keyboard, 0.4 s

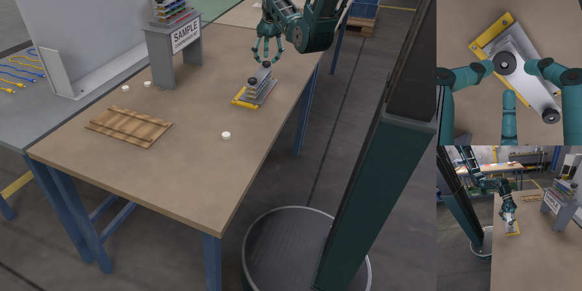R 180 518 1135, 0 100 0, -6 0 -100, 43, tips 0 -30 152, 26 15 153, -25 15 152. Base. Camera 1442, -1 65 76, 100 2 0

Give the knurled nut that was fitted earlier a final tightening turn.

> d3 f22 w7 q4
